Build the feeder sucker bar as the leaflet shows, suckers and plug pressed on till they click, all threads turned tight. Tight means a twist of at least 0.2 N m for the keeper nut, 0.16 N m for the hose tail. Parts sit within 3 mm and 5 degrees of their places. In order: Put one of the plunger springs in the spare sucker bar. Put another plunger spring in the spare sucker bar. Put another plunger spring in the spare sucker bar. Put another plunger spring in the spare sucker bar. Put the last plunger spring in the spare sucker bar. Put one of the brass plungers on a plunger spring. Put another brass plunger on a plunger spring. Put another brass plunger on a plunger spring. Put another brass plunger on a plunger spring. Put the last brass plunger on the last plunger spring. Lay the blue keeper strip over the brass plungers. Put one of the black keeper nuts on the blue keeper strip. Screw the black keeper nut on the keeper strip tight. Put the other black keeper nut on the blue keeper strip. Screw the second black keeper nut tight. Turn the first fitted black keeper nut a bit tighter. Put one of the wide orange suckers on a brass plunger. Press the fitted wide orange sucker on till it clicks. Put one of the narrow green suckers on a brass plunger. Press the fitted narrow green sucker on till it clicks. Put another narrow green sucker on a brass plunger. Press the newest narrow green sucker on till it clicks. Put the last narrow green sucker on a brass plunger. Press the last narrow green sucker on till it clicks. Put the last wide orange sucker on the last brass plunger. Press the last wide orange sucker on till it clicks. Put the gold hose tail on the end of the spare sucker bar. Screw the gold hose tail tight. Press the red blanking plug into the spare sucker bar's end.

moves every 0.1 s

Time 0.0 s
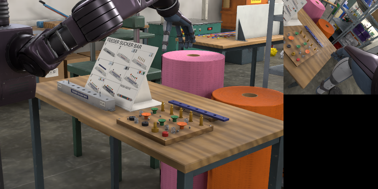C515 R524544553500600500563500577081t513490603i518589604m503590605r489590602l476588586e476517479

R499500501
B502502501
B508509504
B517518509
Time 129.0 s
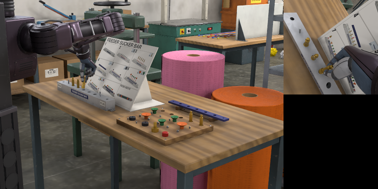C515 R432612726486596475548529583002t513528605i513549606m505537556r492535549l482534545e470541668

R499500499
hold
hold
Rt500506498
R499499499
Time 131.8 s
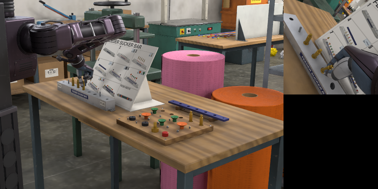C515 R432616723499600500550500587002t513528604i513549606m505537556r492535549l482534545e471544667

Rt500502500i500498500
Rt500499500i500501500
Rt500497500i499503500
R499499500t500495500i499505500
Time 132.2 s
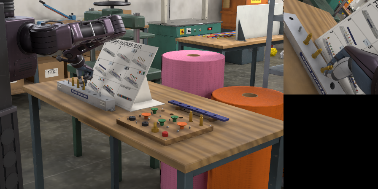C515 R432616723500600500550500587004t513527605i513550606m505537556r492535549l482534545e471544667

Rt500494499i499507499m500500502r500499502l500500501
Rt500497500r500499504l500500503
Ri500503500
R499498500m500500502r500499504
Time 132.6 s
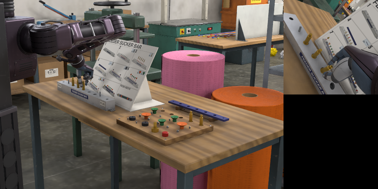C515 R432616723500600500550500587012t512522604i512556605m505537558r492534552l482534547e471544667

R499488499r500500502l500500501e500486499
R501478497i500499500m500500502r500500502l500500501e499473497
R513476485m500500502l500499502e511474483
R526481472e523481467
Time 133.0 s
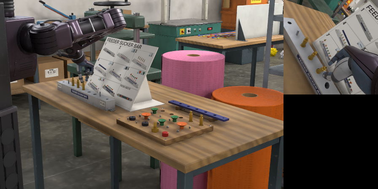C515 R434610721500600500550500587012t513522605i513557606m505537560r492534555l482533549e472536665

R536488463m500500502e531489455
R539495460m500500502
R540499459
R539501459
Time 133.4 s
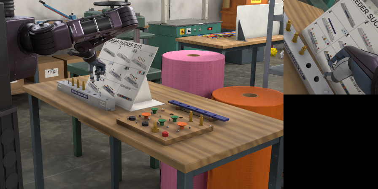C515 R447607708500600500550500587012t513522605i513557606m505536562r492534555l482533550e485534645

R538501460500501500500
R538501459e518519428
R538501458e511523425
R538502457e503525423
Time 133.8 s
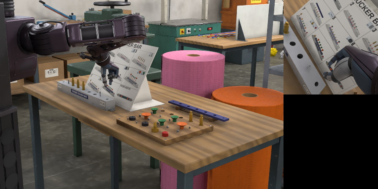C515 R465607689500600500550500586012t513522605i513557606m505536562r492534555l482533550e492541617

R537502458e495521426
R536502457
R536501457
R535501457499501500500
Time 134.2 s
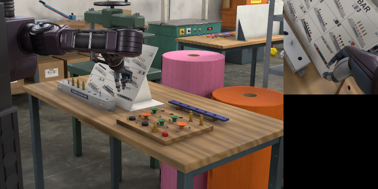C515 R480608672500600500550500586012t513522605i513557606m505536562r492534555l482533550e488549588

R537501458
R539502459
R541502461500501499500
R543501465e479509472
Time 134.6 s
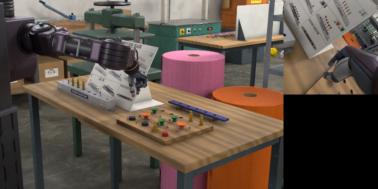C515 R496609655499600500552500586012t513522605i513557606m505536562r492534555l482533550e477554569

R546501468e485507482
R547501471e492503491
R549502473e498500498
R550502475e503498503
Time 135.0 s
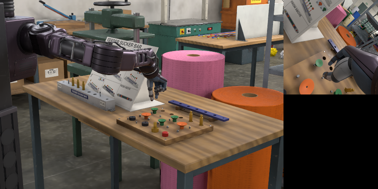C515 R515609643499600500552500585012t513522605i513557606m505536562r492534555l482533550e473556564

R551501478e508497509
R551502479e510499513
R551503479
R548506480
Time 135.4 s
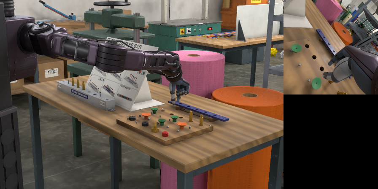C515 R533610635499600501552500585012t513522605i513557606m505536562r492534555l482533550e477555569

R537510484
R525511490
R512507495
R503502498
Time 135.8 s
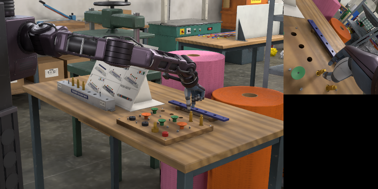C515 R547614629500600500552500586012t513522605i513557606m505536562r492534555l482533550e482553576

hold
hold
hold
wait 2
R498499502
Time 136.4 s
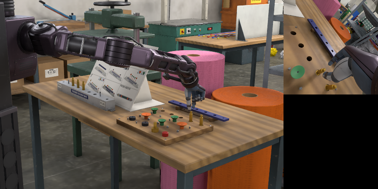C515 R548614628500600500552500585012t513522605i513557606m505536562r492534555l482533550e482553576

hold
hold
hold
R499505501
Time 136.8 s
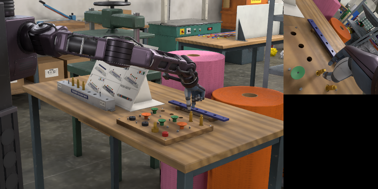C515 R548614629500600500552500585012t513522605i513557606m505536562r492534555l482533550e482553576

R499511501
R499515501
R499516500500501500500
R499513500
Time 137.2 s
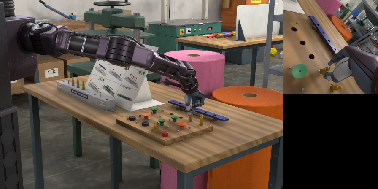C515 R548621629500600500552500585012t513522605i513557606m505536562r492534555l482533550e483552578

R498510500
R498505500
hold
hold
Rt500506500i500494500
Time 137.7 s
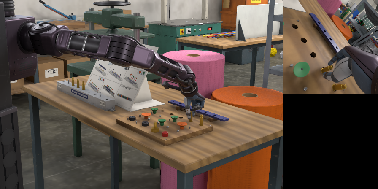C515 R548623629500600500553500585012t513522605i513557606m505536562r492534555l482533550e484552579

hold
Rt500506500i501493500
Rt500505500i501493500
Rt500505500i501493500
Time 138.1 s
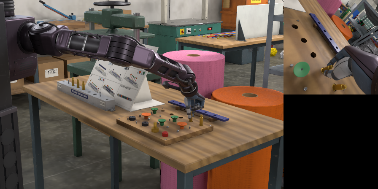C515 R548623629500600500553500585003t513528605i513550606m505536562r492534555l482533550e484552579

Rt501504498i501495498
Rt501507497i501493496m500500498r500500498l501500498
Ri501494497m500500497
Rr500500497
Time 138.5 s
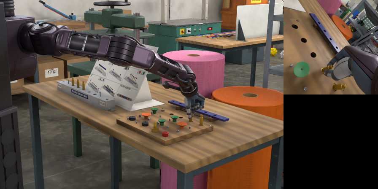C515 R548623629500600500553500585002t513528604i513549605m505537561r492534554l482533548e484552579

Rm500500497l500500498
hold
Ri501493498m500500497r500500498
R499492501
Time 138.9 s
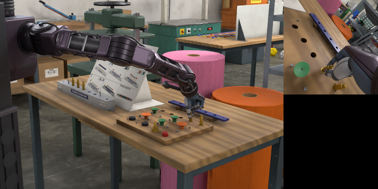C515 R548623629500600500553500585002t513529604i513549606m505537558r492534552l482533546e484552579

R498480501l500501499
R492469504
R481463509499499500500r499501499
R468467515498500501500
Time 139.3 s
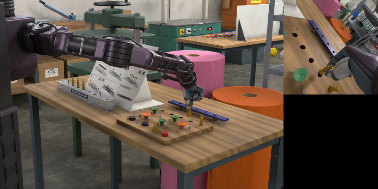C515 R545613630500600500552500585002t513529604i513549606m505537556r492534551l482534546e481553574

R456478520498500501500
R448489524498500502500
R445495526497499502500
R445497528497499503500
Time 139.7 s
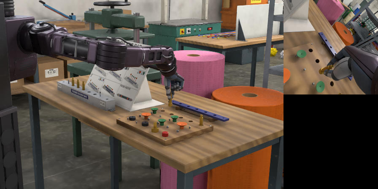C515 R526606639498600496552504585002t513529604i513549606m505537556r491535550l482534545e476553567

R445498528497500503500
R446498529496500503500
R447498531496499503500
R448498534496499503500
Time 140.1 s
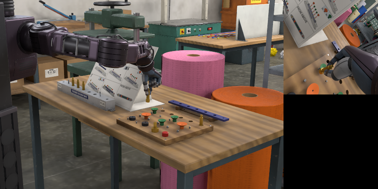C515 R504606650495599491551510585002t513529604i513549606m505537556r491535550l482534545e478551569

R449498536496500503500
R451498538496500503500
R453498540496499503500
R455498542496499503500
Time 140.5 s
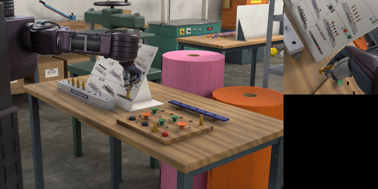C515 R487605662493599486551516585002t513529604i513549606m505537556r491535550l482534545e486549585

R457498544497500503500
R459497545497500503500
R460497546497500502500
R460498546496499502500e500477573
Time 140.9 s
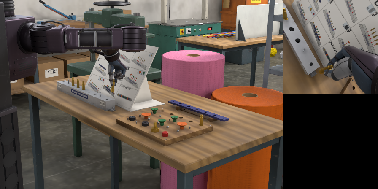C515 R470604680489598481549522584002t513529604i513549606m505537556r491535550l482534545e492546611

R460498546497499502500e494474570
R461496547497500502500e487477568
R460497546498500502500e481484564
R462501546499500501500e475486562
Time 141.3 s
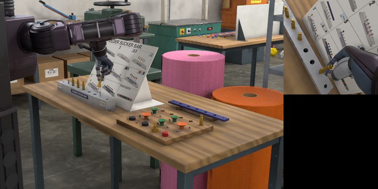C515 R452603701486596476548528583002t513529604i513549606m505537556r491535550l482534545e487537639

R463508544e473494556
R470516535
R481522521
R492520508
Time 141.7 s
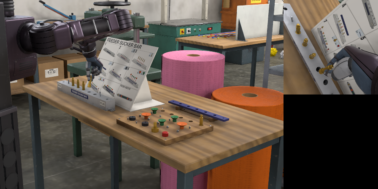C515 R441608714486596475548529583002t513529604i513549606m505537556r491535550l482534545e478538657

hold
hold
hold
hold
